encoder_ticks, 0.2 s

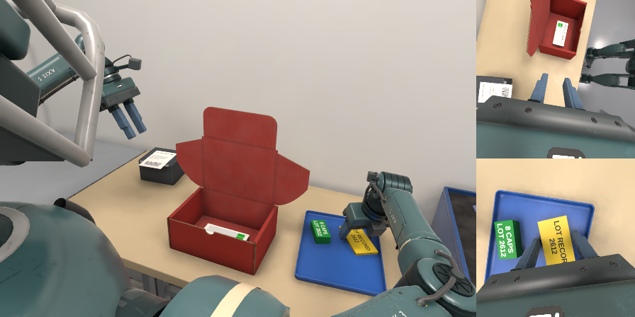R joints 73 36 -69 51 -99 65 -18, 678 -298 19, 38 22 -90, 50 -87 0, 63. L joints 93 46 -65 72 -70 101 -55, 532 239 258, 1 -49 -87, -100 -1 -1, 31. Torso joints 390. Base. Camera -77 -280 561, 83 34 -44, 39 -92 2
2880,2453,1258,2633,917,2785,1843,63,3107,2569,1313,2872,1248,3201,1420,31,390,0,0,2048

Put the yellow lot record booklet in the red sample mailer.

2879,2452,1257,2631,917,2784,1842,53,3107,2568,1313,2871,1248,3202,1420,31,390,0,0,2048
